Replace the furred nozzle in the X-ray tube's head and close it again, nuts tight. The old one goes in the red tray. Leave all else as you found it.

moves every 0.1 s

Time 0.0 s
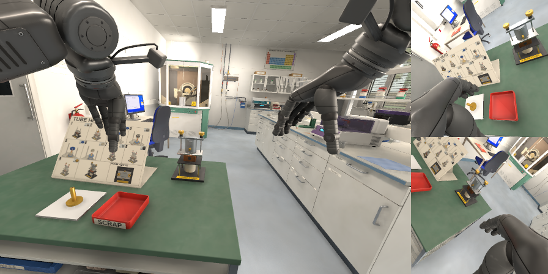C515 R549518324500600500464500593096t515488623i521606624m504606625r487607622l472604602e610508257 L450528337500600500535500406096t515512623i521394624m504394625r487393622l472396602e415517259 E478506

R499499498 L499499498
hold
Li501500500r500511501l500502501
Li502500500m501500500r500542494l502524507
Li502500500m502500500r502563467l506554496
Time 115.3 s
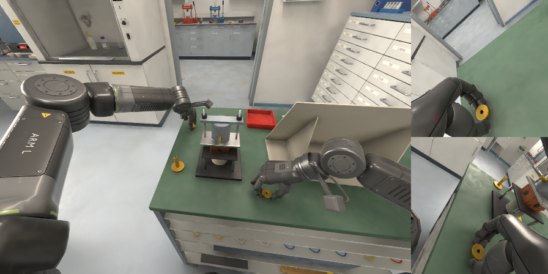C540 R543610309500600500407500538026t514524624i524564625m506565625r490543556l478541551e622569250 L481610397499600500492500400025t515473624i524432626m506434625r490457556l478458551e422537323 E518537

Rt500495500i500507500m500507500r500499501l500499501 Lt500505500i500495500m500493500r500501501l500501501
Rt501493500i500510500m500509500r500497503l500499503 Lt500511500i500490500m500489500r500500503l501502504
Rt501496500r500498506l500498506 Lt500515500i500485499m500485500r500501504l500501503
Ri500505500 Lt500518500i499482499m500484500r500503504l501502505
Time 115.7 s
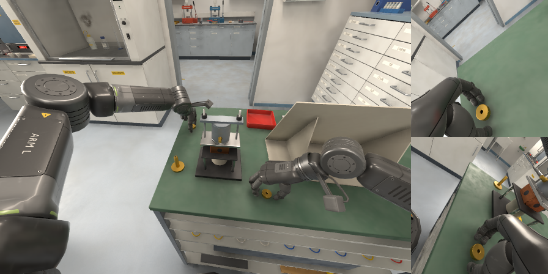C540 R543610309500600500407500538040t515519624i524573625m506574625r490540559l478540554e622569250 L481610397499600500492500400046t515483624i524422626m506423625r490458559l478459554e422537323 E518537

Rm501501500r500500503 Lm500487500r500502505l500500503
Rr500500502l501500502 Li500494500m500493500r500501505l500500503
Rr500500502 Ll500500502
Rr500500502l501500502 Lr500500502
R500497499r500500502l500500502 L499497499r500500502
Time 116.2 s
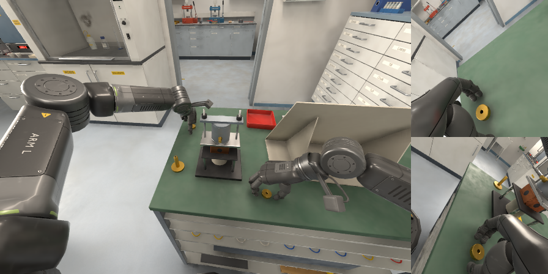C540 R543610309500600500407500538041t515519624i524575625m507575625r490540564l479539558e622569250 L481610397499600500492500400071t515496624i524410625m506411626r490460565l478460558e422537323 E518537

R500491499r500500502 L499491499r500500501l500500501
R500481499 L500483498
R500464499500503500500 L502469497500502500500
R499450501500505500500e500475505 L505458494500503500500l501501501
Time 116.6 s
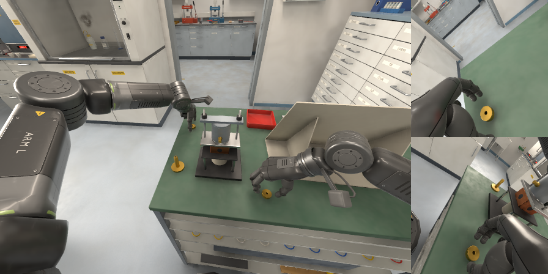C540 R543606309500600500408500538041t515519624i524575625m507575625r490540566l478539559e622566250 L481606397499600500492500400071t515496624i524410625m506411626r490460566l478460559e421535322 E518537

R498437505500509500500e497468510 L512446487500506500500
R497433510500512500500e494464514 L520442478500508500500
R495433519500514500500 L526444470500510500500
R493435529500515500500 L529445465500512500500e500474490
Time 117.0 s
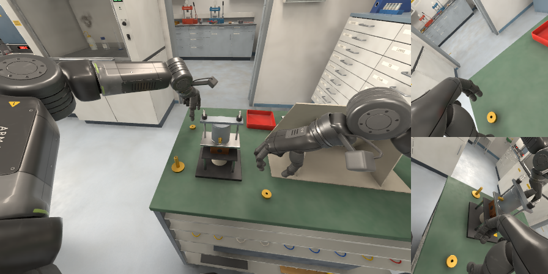C540 R543583313500600500413500550041t515519624i524575625m507575625r490540566l478539559e621554255 L486587392499600501484501401071t515496624i524410625m506411626r490460566l479461560e420527319 E518537

R492436535500515500500 L528445463499513500500e502474490
R492437536500515500500 L526444463499514500500e501476489
R492443532501512500500 L522445463499514500500e500479489
R493453526501509500500 L520445462500514500500e500480489
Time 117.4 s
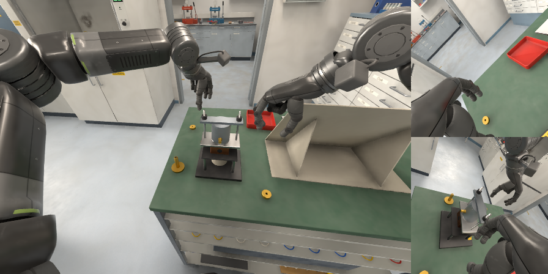C540 R540556327500600500426500567041t515519624i524575625m507575625r490540566l478539559e611540265 L498564376499600500465500406071t515496624i524410625m506411626r490460566l479461560e420517314 E518537

R495471518 L519446457500513500500e500479488
R498488511500502499500 L520452452500513500500e500481488
R500498505 L520464447500511500500e499483488
R500500501501501500500 L519477445499509500500e499485489
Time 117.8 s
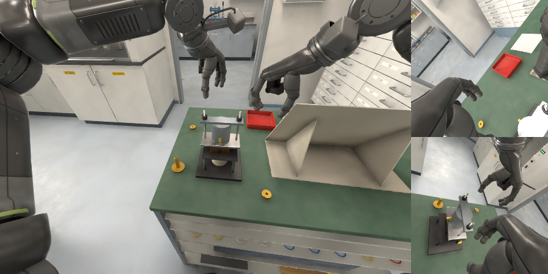C540 R538549333500600499429501570041t515519624i524575625m507575625r490540566l478539559e606535269 L504547361500600501451501413071t515496624i524410625m506411626r490460566l479461560e419510310 E518537

L514494452499507500500e498490492
L510506463499505500500
L506515478
L503516490500501500500
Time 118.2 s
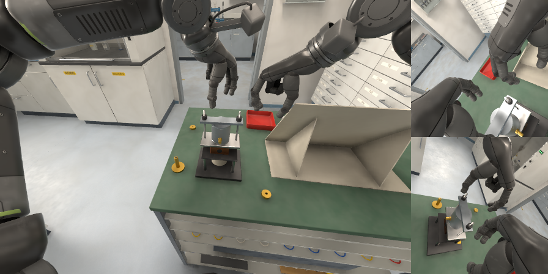C540 R538550334500600500429500571041t515519624i524575625m507575625r490540566l478539559e607535269 L509547344499600500444500417071t515496624i524410625m506411626r490460566l479461560e418507308 E518537

L500511497
L499504499
hold
hold
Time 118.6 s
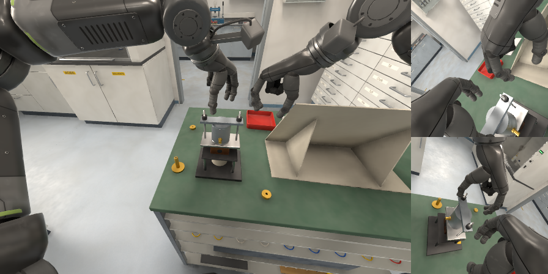C540 R538550333500600500429500571041t515519624i524575625m507575625r490540566l478539559e607535269 L509550343499600500443500418071t515496624i524410625m506411626r490460566l479461560e418508308 E518537

hold
hold
L501508499499500499500t500499500i500501500m500501500
L501519498
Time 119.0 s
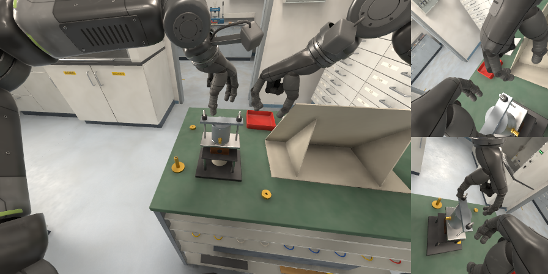C540 R538550334500600500429500571041t515519624i524575625m507575625r490540566l478539559e607535269 L510550343500600500443500418070t515496624i524410625m506411626r490460566l479461560e418509308 E518537

R500499499 L500533498
L500540498e497512507
L500537499e499510506
L500527499
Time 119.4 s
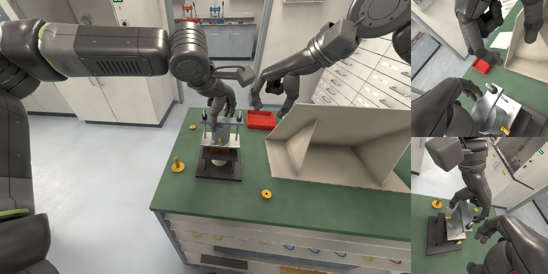C540 R538550333500600500429500571041t515519624i524575625m507575625r490540566l478539559e607535269 L510566343500600499443500418069t515495624i524411625m506411626r490460566l479461560e417513311 E518537

L500514498
hold
hold
hold
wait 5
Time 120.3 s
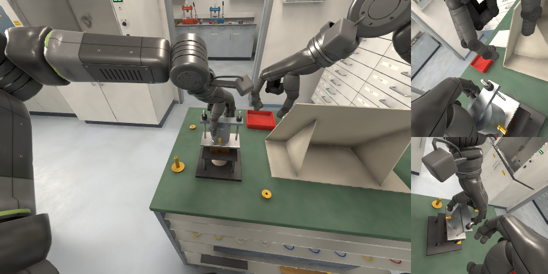C540 R538550333500600500429500571041t515519624i524575625m507575625r490540566l478539559e607535269 L510568343500600499443500418069t515495624i524411625m506411626r490460566l479461560e417514311 E518537

Rt500494500i500505500m500506500 Lt500494500i500506500m500505500
Rt500492500i500508500m500509500
Lt500495500i500506500m500505500
Rt500496500 Lt500495500i500505500m500505500
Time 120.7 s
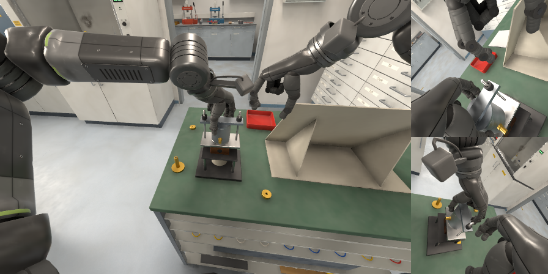C540 R538550333500600500429500571056t515511624i524582625m507583625r490540566l478539559e607535269 L510568343500600499443500418058t515490624i524417625m506417626r490460566l479461560e417514311 E518537

Lt500496500i500505500m500505500
Lt500496500i500505500m500505500
Lt501500500i499500500m500501500
Lt501489500i499505500m500505499r500500499l500500499
L499499499t501478497i499510499m500510497r500500497l500500497
Lt502470494i499515498m500514496l501500497
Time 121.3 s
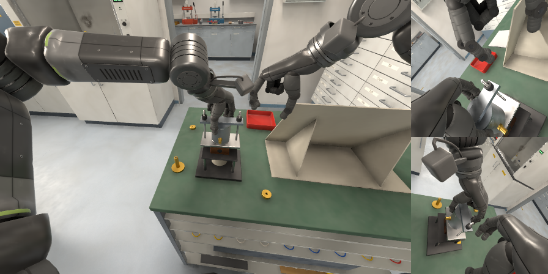C540 R538550333500600500429500571058t515510624i524583625m507584625r490540566l478539559e607535269 L510568343500600499443500418052t515487625i524420625m506421625r490460565l479461559e417514311 E518537

L500496499r500500497
L500492499t502470493i498516497m500515496r500500497l501499497
L500486499
L500479499r500500497l500500498
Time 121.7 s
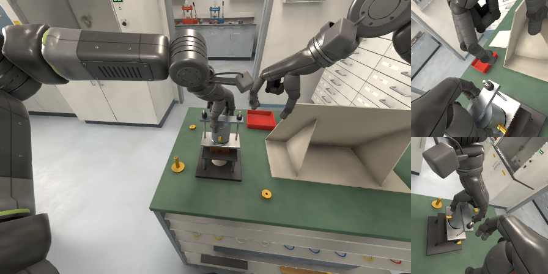C540 R538550333500600500429500571058t515510624i524583625m507584625r490540566l478539559e607535269 L509566343500600499443499418050t515486624i524421625m506421625r491460561l479460555e417513311 E518537

L500473499r500500497l500500498
L501470498
L501472499
L500474500r499499498l500499498e502491495
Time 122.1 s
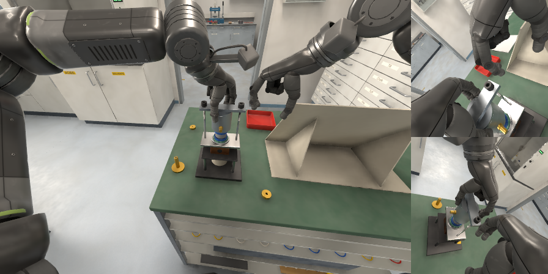C540 R538549333500600500429500571058t515510624i524583625m507584625r490540566l478539559e607535269 L510556343500600499443500418050t515486624i524421625m506421625r491460558l479460553e417511309 E518537

L500479504500501500500e502493496
L500485511
L500495520500502500500r500498499l500499499
L499502529500504500500
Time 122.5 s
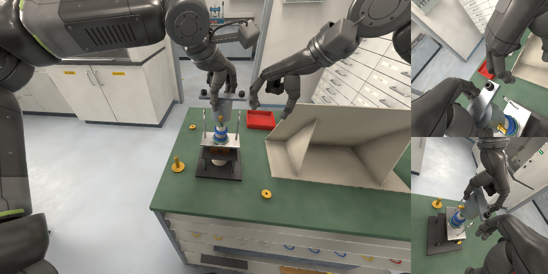C540 R538550333500600500429500571058t515510624i524583625m507584625r490540566l478539559e607535269 L510551346500600499442500418050t515486624i524421625m506421625r490459557l479459551e418510309 E518537

L497509535500505500500
L495515537501506500500
R498496499 L492521533501507500500e498518510
R496491500 L487526526501508500500e493520508
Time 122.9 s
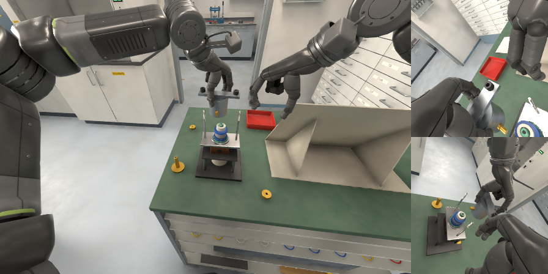C540 R538550333500600500429500571058t515510624i524583625m507584625r490540566l478539559e606535269 L509555359500600499437499423050t515486624i524421625m506421625r490458556l478458551e419516314 E518537

R486489503500501500500 L482529520501508500500e488521506
R472491507500503500500 L477532516501509500500e482525504
R457494511500506500500 L473530514501509500500e479524501
R447496515500508500500 L469529512500509500500e478524499
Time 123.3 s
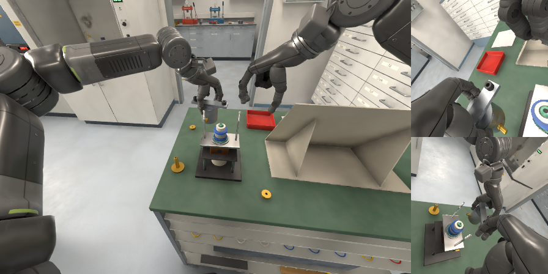C540 R529546336500600500432500573058t515510624i524583625m507584625r490540566l478539559e599531274 L500569368499600500427500431050t515486624i524421625m506421625r490458556l478458551e413525315 E518537

R446498515500508500500 L468528511500508500500e478523497
R454500513501506500500 L469529510500508500500e481521497
R469505508501505500500 L473532509500507500500
R486509503 L480535507500506500500
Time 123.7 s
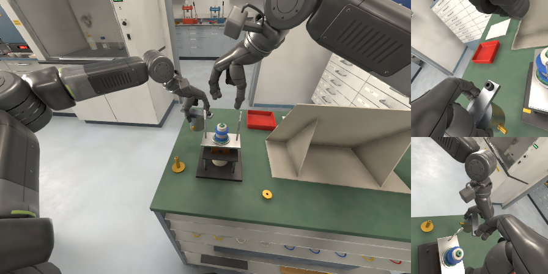C540 R511547342500600500439500579058t515510624i524583625m507584625r490540566l478539559e586527280 L489581373500600500420500440050t515486624i524421625m506421625r490458556l478458551e406534314 E518537

R497510500 L487539504500505500500
L493538501
L496533500501502500500
R500499498 L498525498
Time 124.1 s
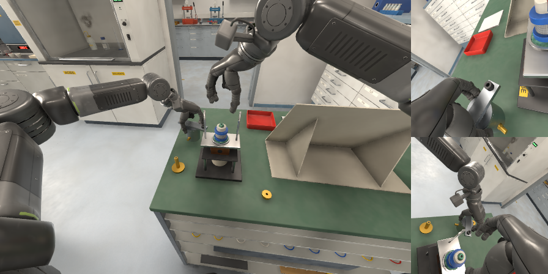C540 R510550343500600500440500580058t515510624i524583625m507584625r490540566l478539559e586528281 L484596374500600500417500444050t515486624i524421625m506421625r490458556l478458551e403541314 E518537

L500516499e500506501
L501510499e503500502
L501505499e502499501
Le501501501
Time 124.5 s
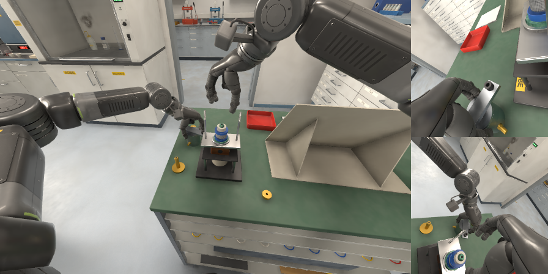C540 R510550343500600500440500580058t515510624i524583625m507584625r490540566l478539559e586528281 L484602375500600500417500444050t515486624i524421625m506421625r490458556l478458551e403543315 E518537

hold
hold
hold
hold
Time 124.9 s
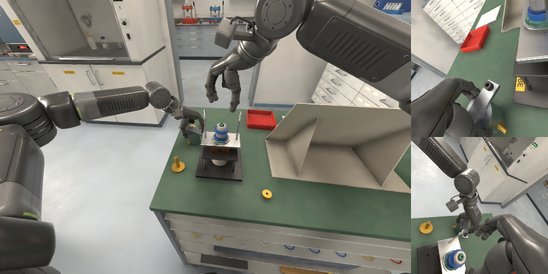C540 R510549342500600500439500580058t515510624i524583625m507584625r490540566l478539559e586528281 L484602374500600500417500444050t515486624i524421625m506421625r490458556l478458551e403542314 E518537

hold
L501499498
R501498498
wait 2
R501505499t500504500i500499500m500499500 Lt501485498i500508499m500508499
R500512499t500512499i499495499m500495499r500500499l501500499 Lt499500500i500501500m500501500
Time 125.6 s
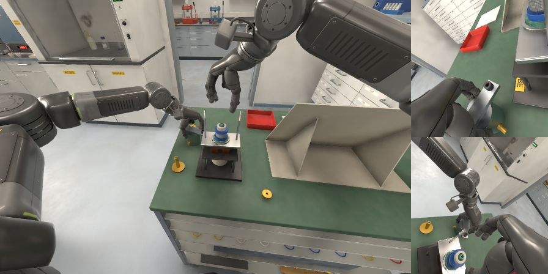C540 R510550342500600500440500580055t515512624i524582625m507583625r490540566l478539559e586528281 L484602374500600500417500444051t515486624i524420625m506420626r490458556l478458551e403542314 E518537

R500524499t500504500i499498500m500498500r500500501l501500500 Lt500501500i500499500m500499500
R500532499t500497500r500500501 Lt500501500i499498500m500498500
R501538499l500500501 Lt500501500i500498500m500498500
R501538499e509518500 L501497499t500502500i500497500m500497500
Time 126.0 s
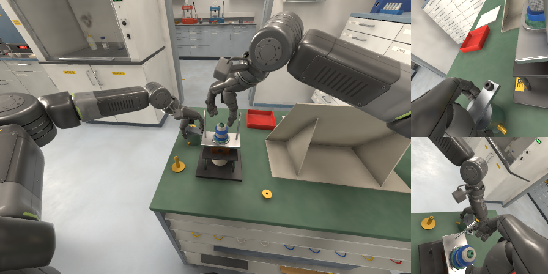C540 R510561343500600500440500580053t515513624i523581625m507581625r490540566l479539559e588534282 L484602374500600500417500444055t514489624i524418625m506418626r490458556l478458551e403543314 E518537

R501537498t500499500 L501492498t501509500i500492500m500492500r500500503l500500502
R501535498i501500500 L501485498i500492500r500501504l500501503
R501528498 L501476498t500505500i500495500r500503504l501502506
R501518499 L501469499t500501500i500499500r500501505l500501503
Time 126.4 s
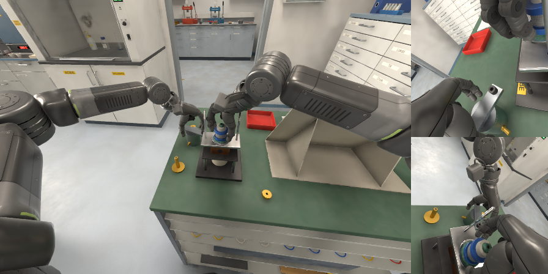C540 R510576343500600500439500580054t515512624i524581625m507581625r490540566l479539560e591541282 L485596374500600501417500444071t515497625i524410625m506411626r490460561l479460555e402541314 E518537

R500508499 L501463499r500501504
L500461499r500499503l500500502
L501466498r500500502e504485499
R501499498 L501475498r500500502e504489500
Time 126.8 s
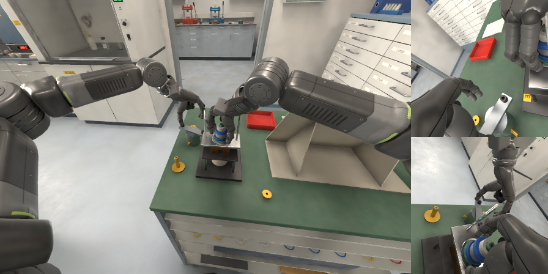C540 R510578343500600500440500580054t515512624i524581625m507581625r490540566l479539560e591543282 L485583374500600500417500444071t515496625i524410625m506411626r490460565l478460558e403537313 E518537

L501486499l500500502
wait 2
Ll501501501
L501499498
Rt500505500i500495500m500495500 Lt500495500i500506500m500506500
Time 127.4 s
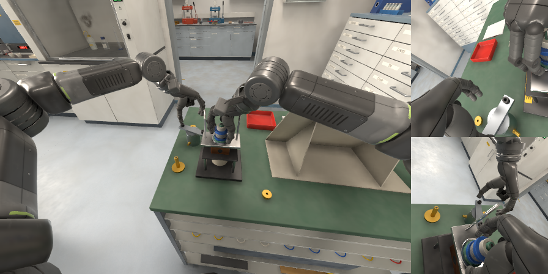C540 R510577342500600500440500580054t515512624i524581625m507581625r490540566l479539560e591543282 L484581374500600500417500444071t515496625i524410625m506411626r490460566l479461560e403535313 E518537

Lt500489500i500511500m500511500
Rt500505500i500495500m500495500 Lt500489500i500512500m500512500
Rt500504500i500495500m500495500 Lt500489500i500512500m500512500
Rt500504500i500495500m500495500 Lt500490500i500511500m500511500
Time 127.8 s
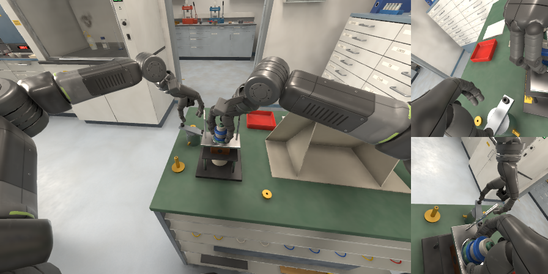C540 R510577342500600500440500580043t515518624i524575625m507576625r490540566l479539560e591543282 L485581374500600500417500444046t515485625i524424625m506424626r490460566l479461560e403535313 E518537

Rt500504500i500495500m499500500 Lt500491500i500505500m500506500
Rt500499500i500495500 Lt500501500i500501500m500501500
Rt500501500i499499500m500499500 Lt500497499i500504500m500504499l500500499
Rt500505499i499497499m500496499r500500499l500500499 Lt500498500i500503500m500502500l500499500
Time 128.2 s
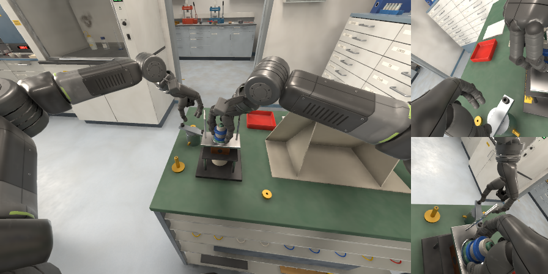C540 R510577343500600500440500580040t515518624i524571626m506575625r490540566l479539560e591543282 L485581374500600500417500444035t515479624i524430625m506430625r490460566l479461560e403535313 E518537

Rt500508499i499496499m500495499r500500497l500500497 Lt500497500i500501500m500502500
Rm500496499 Lt500493499i499502499m500503499r500500499l500500499
Rt501508499i500495499r500500497l501500497 Lt500499500i500501500m500500499r500500501l500501500
R501498499t501509499i499494499m500496499r500500497l501501498 Lt500499500i500499500m500499500r500500501
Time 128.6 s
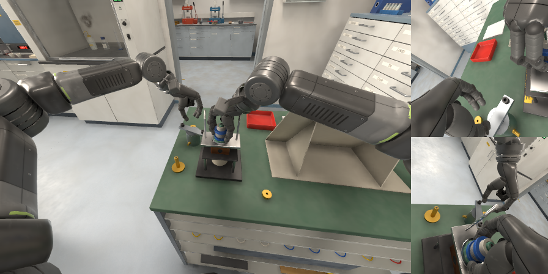C540 R510577343500600500440500580036t515521624i524571625m506572625r490540563l479539557e591543282 L485581374500600500417500444025t515473624i523433625m506434625r490460565l479461559e403535313 E518537

R501494499t501510498m500495499r500500497l501501498 Li500499501
R501489499t501511498i499493499m500494499r500500497l500500498 Li500499500
R500484499
R500482499r500500497l500500498
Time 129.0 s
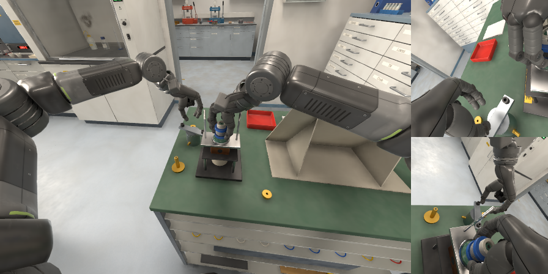C540 R510574343500600500440500580034t515521624i524570625m506571625r491540560l479540554e590541282 L485581374500600500417500444028t515475624i524432625m506432625r490460566l479461560e403535313 E518537

R500480499
R501480498
R501480498t500511498r499501499l500501498
R501479498e495488500
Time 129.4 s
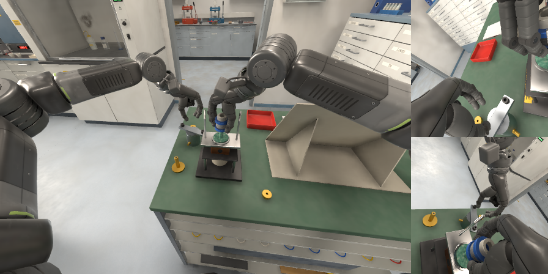C540 R510567343500600500440500580034t515521624i524570626m506571625r490540558l479540552e589538282 L485581374500600500417500444028t515475624i524431625m506432625r490460566l479461560e403535313 E518537

R501477498e495485499
R502475496r500501499l500501499
R503473491
R506474485
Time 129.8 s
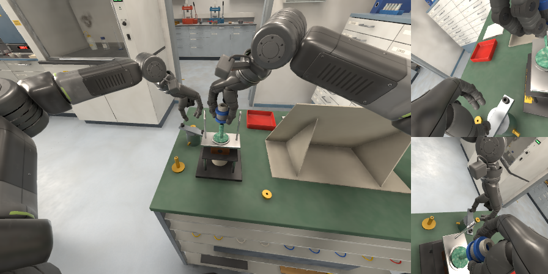C540 R510559341500600500440500580034t515521624i524570625m506571625r490541557l478542551e589533281 L485581374500600500417500444028t515475624i524431625m506432625r490460566l479461560e403535313 E518537

R509476478t501511498r500502499
R515479473499501500500 L502495498
R521480471500502500500 L505490498
R527481472500502500500 L515482497
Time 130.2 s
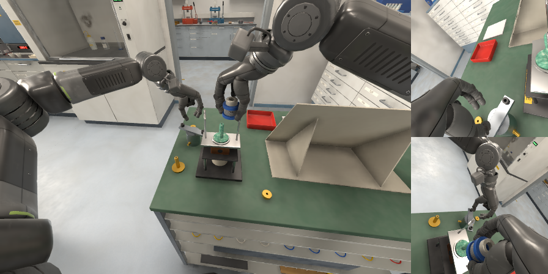C540 R515550332500600500440500580034t515521624i524570625m506571625r490543556l478542551e595529276 L485579374500600500417500444028t515475624i524431625m506432625r490460566l479461560e404535313 E518537

R531483475 L528476496500499500500
R534485480499501500500e525496479 L541470492
R534489487499501500500 L548465485500498500500
R531493492 L548460475500498500500e530471503
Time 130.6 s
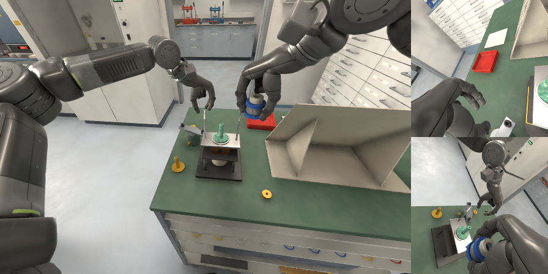C540 R526546325500600500442500581034t515521624i524570625m506571625r490543556l478542551e604528269 L496571373500600500418500443028t515475624i524431625m506432625r490460566l479461560e413529316 E518537

R526498495500501500500 L540457464500497500500e522468496
R518502496 L528457455
R510505497 L515460449500498500500
R503505499 L505468450
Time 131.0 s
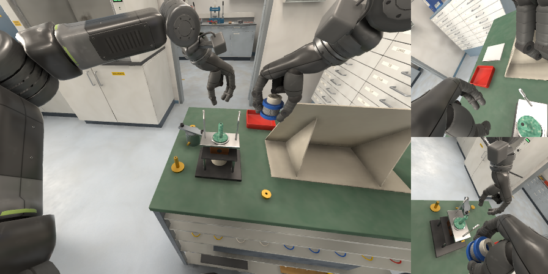C540 R534545324500600500443500582034t515521624i524570625m506571625r490543556l478542551e608530265 L510555358500600500419500441028t515475624i524431625m506432625r490460566l479461560e418517314 E518537

L498478457500499500500
L496490470e492490490
L497500483
R500499499 L499505492
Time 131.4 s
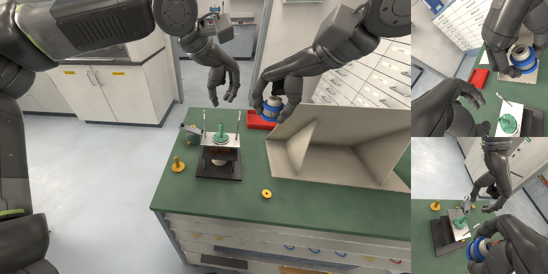C540 R535546324500600500443500582034t515521624i524570625m506571625r490543556l478542551e609530265 L510548343500600501420500440028t515475624i524431625m506432625r490460566l479461560e415513310 E518537

L500504497
hold
hold
hold
hold
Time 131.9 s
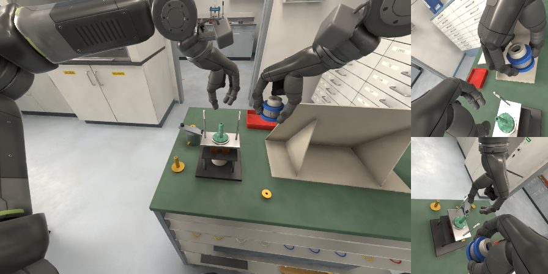C540 R535546324500600500443500582034t515521624i524570625m506571625r490543556l478542551e609530265 L509549343500600500420500440028t515475624i524431625m506432625r490460566l479461560e414513310 E518537

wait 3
L500507499t500498500m500501500
L500517499t500494499i500502499m500503499r500500498l500499499
R499499499 L500532499t500499500i500501500m500501500r500500499l500499500
L500541499t500496499i500502500m500502500l500500499
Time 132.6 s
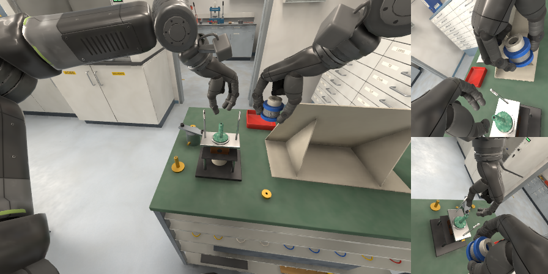C540 R535546324500600500443500582034t515521624i524570625m506571625r490543556l478542551e609530265 L509556343500600500420500440023t515471624i524433625m506434625r490460565l479461559e413516311 E518537

L500545499t500502501i500500501m500500501r500500501l500500501e497513506
L500544499t500499500m500501500
L500536498t500502500i500501500m500499500
L500526498t500501500i500501500
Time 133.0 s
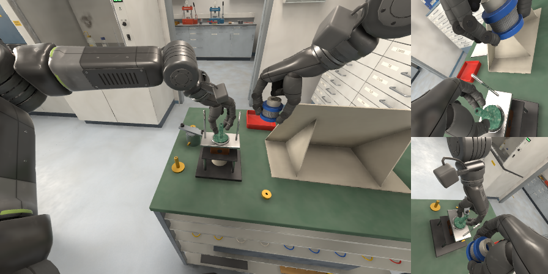C540 R535547324500600500443500582034t515521624i524570625m506571625r490543556l478542551e609530265 L510573343500600500420500440023t515471624i524433626m506434625r490460566l478461560e413521313 E518537

L500513498
hold
hold
Rt502511498
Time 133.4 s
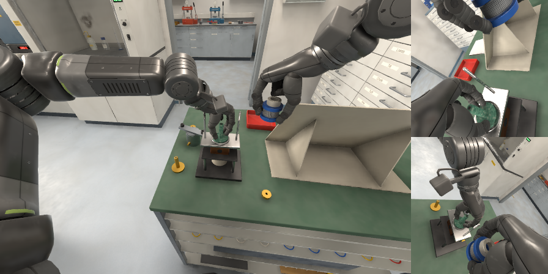C540 R535547324500600500443500582034t515521624i524570625m506571625r490543556l478542551e609530265 L509576343500600500420500440024t515473624i524434626m506433625r490460566l478461560e412523314 E518537

hold
Lt500496500i500506500m500505500
hold
L501499499t500496500i500506500m500505500
